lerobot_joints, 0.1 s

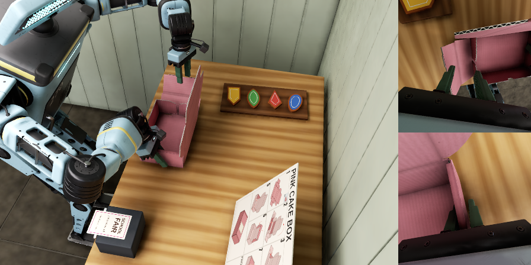R joints 110 29 -109 119 43 -81 102, 477 -107 24, 50 -6 -86, -3 -100 5, 17. L joints 110 46 -78 111 89 -91 44, 481 182 161, 6 -13 -99, -35 -93 11, 40. Torso joints 410. Base. Camera 759 -856 1118, -13 63 -77, 98 20 -1
{"right_j1.pos": 109.7, "right_j2.pos": 28.8, "right_j3.pos": -108.9, "right_j4.pos": 119.2, "right_j5.pos": 43.4, "right_j6.pos": -81.5, "right_j7.pos": 101.5, "right_grip.pos": 15, "left_j1.pos": 109.9, "left_j2.pos": 46.1, "left_j3.pos": -77.6, "left_j4.pos": 111.1, "left_j5.pos": 89.1, "left_j6.pos": -90.5, "left_j7.pos": 43.9, "left_grip.pos": 37, "t1.pos": 409.5, "forward.pos": 0.0, "left.pos": 0.0, "turn_left.pos": 0.0}

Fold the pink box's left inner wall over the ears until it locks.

{"right_j1.pos": 108.1, "right_j2.pos": 26.8, "right_j3.pos": -110.7, "right_j4.pos": 117.3, "right_j5.pos": 40.1, "right_j6.pos": -83.1, "right_j7.pos": 104.0, "right_grip.pos": 15, "left_j1.pos": 107.1, "left_j2.pos": 54.8, "left_j3.pos": -75.0, "left_j4.pos": 112.3, "left_j5.pos": 89.0, "left_j6.pos": -84.9, "left_j7.pos": 51.9, "left_grip.pos": 37, "t1.pos": 409.0, "forward.pos": 0.1, "left.pos": 0.1, "turn_left.pos": 0.0}
